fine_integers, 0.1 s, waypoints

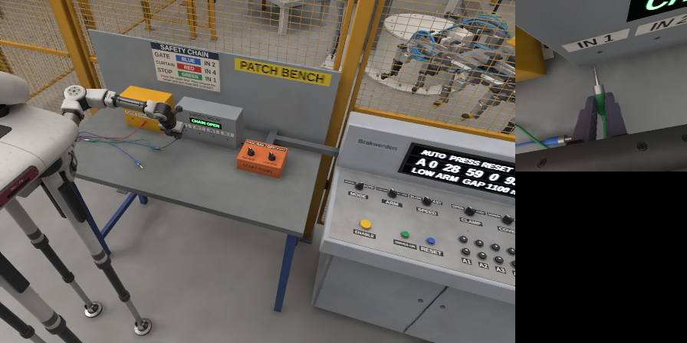R 743 -218 970, 40 1 -91, 1 -100 -1, 12. Base. Camera -384 -934 1994, 69 18 -70, 29 -96 4
74270,-21832,97016,-30636,-57,-6476,1239,0,0,0

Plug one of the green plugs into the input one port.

74810,-22835,97023,-30636,-58,-6477,0,-8,6,-1
